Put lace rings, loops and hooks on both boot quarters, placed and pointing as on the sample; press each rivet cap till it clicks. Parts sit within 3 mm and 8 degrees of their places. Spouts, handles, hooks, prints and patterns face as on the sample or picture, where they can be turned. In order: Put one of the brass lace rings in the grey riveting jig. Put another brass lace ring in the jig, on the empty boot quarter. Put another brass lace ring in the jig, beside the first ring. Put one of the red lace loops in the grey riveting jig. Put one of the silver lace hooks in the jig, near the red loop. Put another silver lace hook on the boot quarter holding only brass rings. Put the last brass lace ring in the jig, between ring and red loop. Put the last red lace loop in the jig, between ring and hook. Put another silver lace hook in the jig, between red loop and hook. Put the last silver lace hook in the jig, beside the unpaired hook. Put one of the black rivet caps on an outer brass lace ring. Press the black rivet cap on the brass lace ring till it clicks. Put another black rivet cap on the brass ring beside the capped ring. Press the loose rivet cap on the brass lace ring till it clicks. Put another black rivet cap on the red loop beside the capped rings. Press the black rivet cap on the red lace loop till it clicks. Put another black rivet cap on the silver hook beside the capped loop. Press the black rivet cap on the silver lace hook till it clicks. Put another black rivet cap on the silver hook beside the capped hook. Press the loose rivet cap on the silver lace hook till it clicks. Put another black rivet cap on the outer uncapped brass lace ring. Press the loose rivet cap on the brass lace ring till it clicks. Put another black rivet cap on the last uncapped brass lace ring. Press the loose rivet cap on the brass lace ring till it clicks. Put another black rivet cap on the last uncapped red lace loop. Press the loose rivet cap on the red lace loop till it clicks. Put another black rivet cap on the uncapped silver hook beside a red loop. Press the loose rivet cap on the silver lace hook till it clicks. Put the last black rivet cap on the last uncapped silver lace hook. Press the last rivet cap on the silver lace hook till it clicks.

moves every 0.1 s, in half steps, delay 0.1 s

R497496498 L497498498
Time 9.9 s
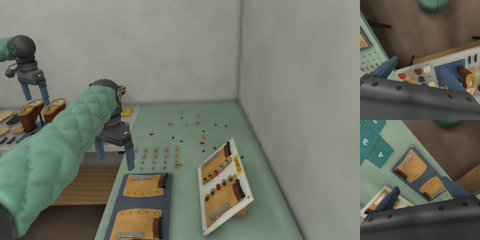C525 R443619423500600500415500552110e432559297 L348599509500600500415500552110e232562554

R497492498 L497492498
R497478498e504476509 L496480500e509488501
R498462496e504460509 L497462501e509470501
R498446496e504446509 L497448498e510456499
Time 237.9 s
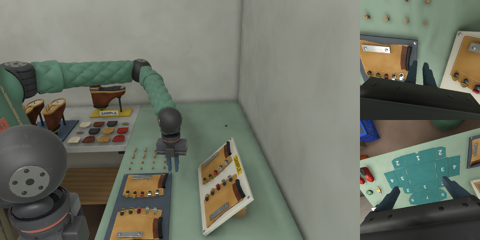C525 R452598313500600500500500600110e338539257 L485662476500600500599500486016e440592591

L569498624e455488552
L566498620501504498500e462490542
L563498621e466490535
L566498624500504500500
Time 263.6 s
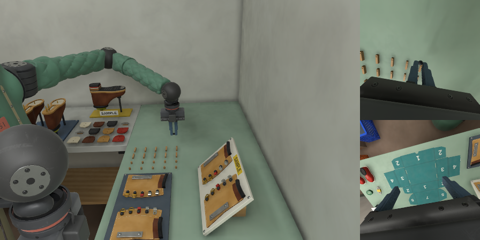C525 R452598313500600500500500600110e339539257 L481661543500600501600500501011e392584630

L486498366
L486498368
L485498367
L485498367e596520423
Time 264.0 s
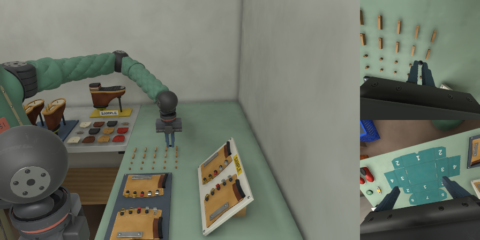C525 R452599313500600500500500600110e338539257 L478661514500600501600500501011e410587619

L483498369e595516418
L484496364e596516407
L483498366e592518402
L485498367e587516399
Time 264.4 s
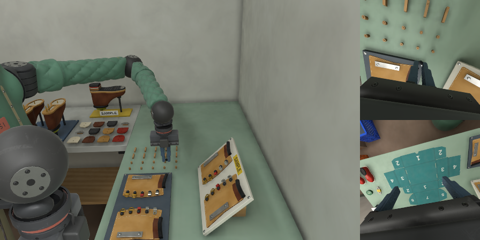C525 R452599313500600500500500600110e338539257 L475661486500600501600500501011e429590603

L486498368
L486496366
L486498373
L484498376e564516384
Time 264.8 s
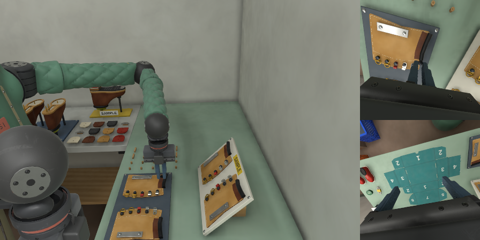C525 R452599313500600500500500600110e338539257 L472661458500600501600500501011e446594581

L487498390e553510394
L488498403
L490500423
L491502443
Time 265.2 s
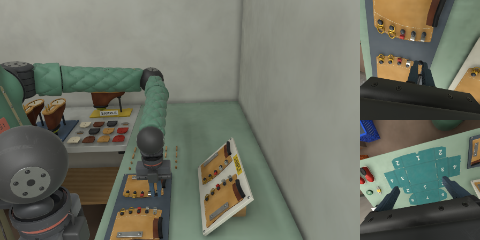C525 R452599313500600500500500600110e338539257 L469662435500600501600500501011e457596560

L495504464
L496510483
L498510499
L498508503
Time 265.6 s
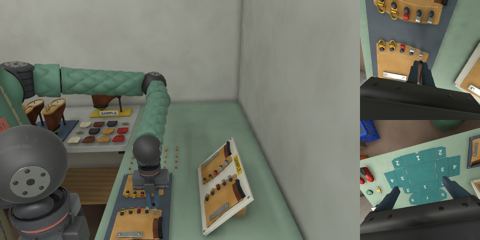C525 R452599313500600500500500600110e338539257 L468663426500600501600500501011e460598551

hold
hold
hold
hold
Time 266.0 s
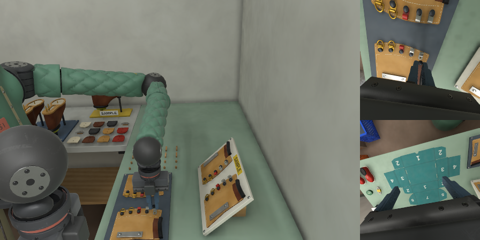C525 R452599313500600500500500600110e338539257 L468665426500600500600500501011e459599551

hold
hold
L497498505
hold
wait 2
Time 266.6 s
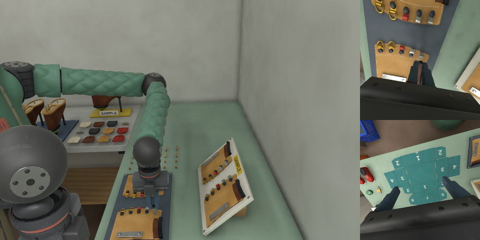C525 R452599313500600500500500600110e338539257 L468665426500600500600500501011e459599552

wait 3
L499506502
L499516502
L497522501
L499518502
L499514502
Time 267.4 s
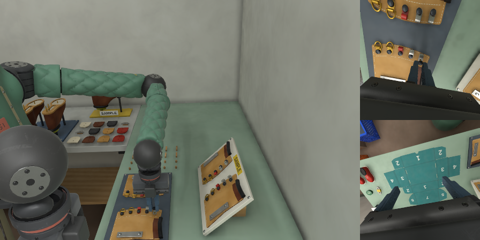C525 R452599313500600500500500600110e338539257 L468668426500600500600500501011e459601551

L499508502
L497506501
L497504501
L497502501
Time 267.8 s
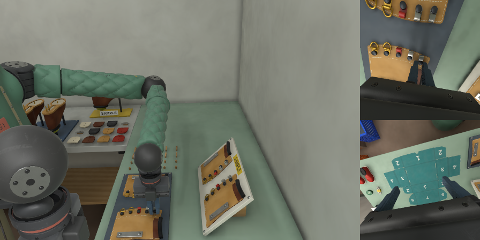C525 R452599313500600500500500600110e338539257 L468671426500600500600500501011e459602551

hold
hold
L498498503500500500510
L498498503500500500505
hold
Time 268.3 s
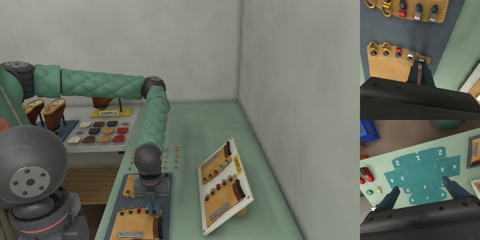C525 R452599313500600500500500600110e338539257 L468671426500600500600500501011e459603551

hold
L499496502
L499490502
L500484500e504492493
L509486501e504490493
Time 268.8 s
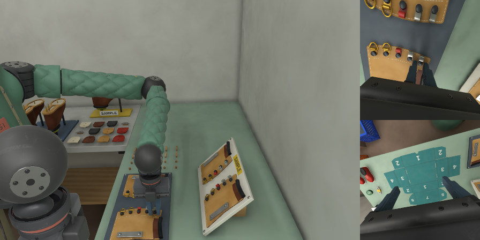C525 R452599313500600500500500600110e338539257 L468671426500600500600500501016e459603551

L515490502
L515498502
L508502503
L503508502
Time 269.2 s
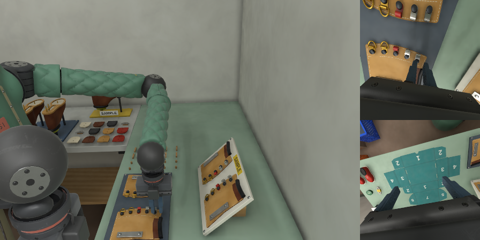C525 R452599313500600500500500600110e338539257 L470669426500600500600500501016e459601551

L499510502
L497512501
L497520501
L497526501
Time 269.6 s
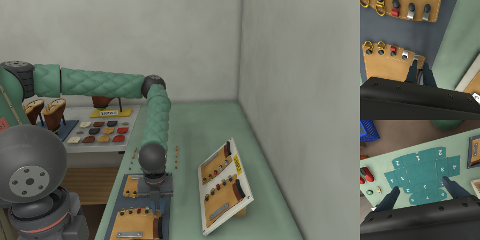C525 R452598313500600500500500600110e338539257 L471671426500600500600500501016e459601551

L497530501
L497530501
hold
hold
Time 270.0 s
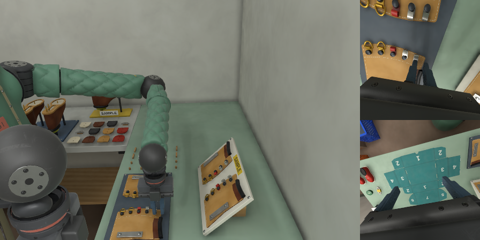C525 R452598313500600500500500600110e339538257 L471671426500600501600500500016e459602550

hold
L497510501
L497490501
L497474501
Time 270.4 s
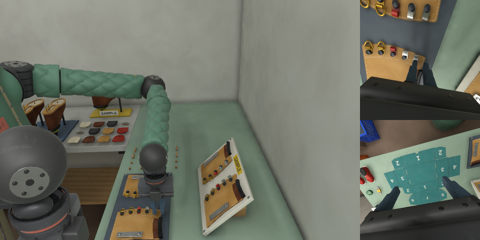C525 R452599313500600500500500600110e339538257 L471671426499600501600501500016e459602550

L497462501
L494472501
hold
L498496503
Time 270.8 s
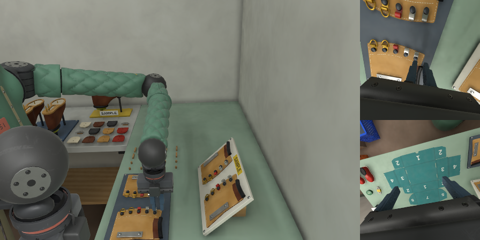C525 R452598313500600500500500600110e338539257 L471666426500600501600500500016e459600551

hold
hold
hold
L490470508500500500540e503482502
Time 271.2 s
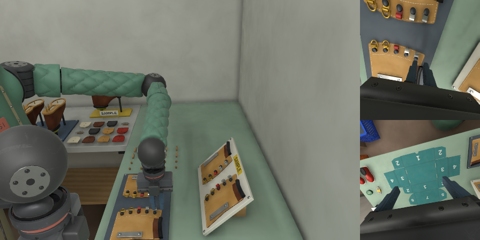C525 R452598313500600500500500600110e338539257 L471666426500600500600500501016e459600551

L479442518500500500540
L463422533500500500540
L447422547500500500540
L440428554500500500535
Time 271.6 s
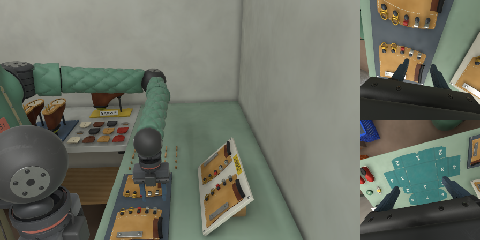C525 R452599313500600500500500600110e338539257 L467657429500600501600500501056e459594555

L442442554
L452456543
L465472530
L479486518
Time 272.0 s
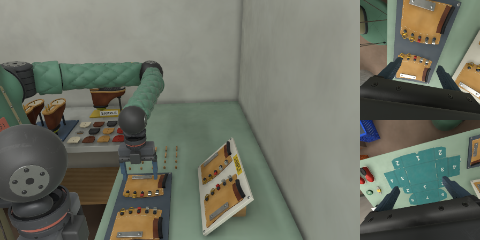C525 R452598313500600500500500600110e338539257 L456644440501600500600499501091e455588566

hold
hold
hold
hold
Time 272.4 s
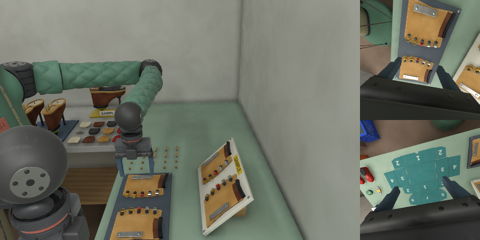C525 R452599313500600500500500600110e338539257 L454643442500600501600500501091e454587567

hold
hold
hold
hold
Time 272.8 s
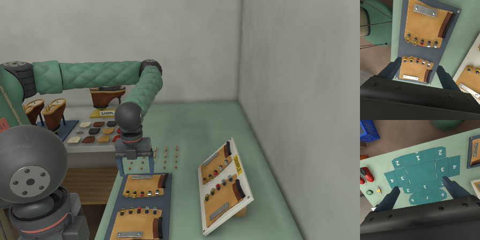C525 R452598313500600500500500600110e338539257 L454643442500600501600500501091e454587568

hold
hold
hold
hold
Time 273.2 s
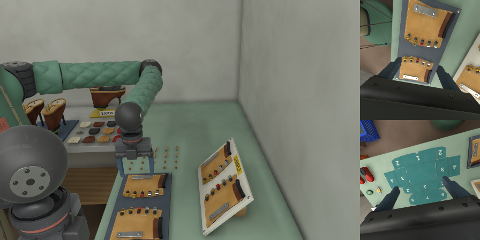C525 R452599313500600500500500600110e338539257 L454643442500600501600500501091e454587568

done
